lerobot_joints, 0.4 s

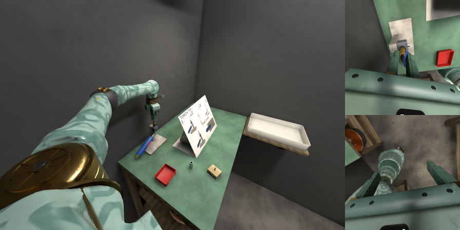R joints 144 63 -121 131 150 -106 96, 314 -266 1237, 0 0 -100, 0 -100 0, 110. L joints 95 69 -103 53 127 -98 3, 441 633 1076, 0 0 -100, -17 -99 0, 17. Torso joints 445. Base. Head 48 31. Camera 95 67 1505, 57 63 -52, 74 -67 0
{"right_j1.pos": 143.8, "right_j2.pos": 62.8, "right_j3.pos": -121.4, "right_j4.pos": 131.3, "right_j5.pos": 149.7, "right_j6.pos": -106.3, "right_j7.pos": 95.5, "right_grip.pos": 100, "left_j1.pos": 94.6, "left_j2.pos": 69.3, "left_j3.pos": -102.6, "left_j4.pos": 53.2, "left_j5.pos": 127.2, "left_j6.pos": -97.8, "left_j7.pos": 3.5, "left_grip.pos": 15, "t1.pos": 444.9, "forward.pos": 0.0, "left.pos": 0.0, "turn_left.pos": 0.0, "pan.pos": 48.0, "tilt.pos": 31.4}

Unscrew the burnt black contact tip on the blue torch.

{"right_j1.pos": 143.8, "right_j2.pos": 62.7, "right_j3.pos": -121.4, "right_j4.pos": 131.3, "right_j5.pos": 149.7, "right_j6.pos": -106.3, "right_j7.pos": 95.5, "right_grip.pos": 100, "left_j1.pos": 92.5, "left_j2.pos": 69.5, "left_j3.pos": -99.0, "left_j4.pos": 53.3, "left_j5.pos": 126.0, "left_j6.pos": -99.1, "left_j7.pos": -17.7, "left_grip.pos": 15, "t1.pos": 444.9, "forward.pos": 0.0, "left.pos": 0.1, "turn_left.pos": 0.0, "pan.pos": 48.0, "tilt.pos": 31.4}
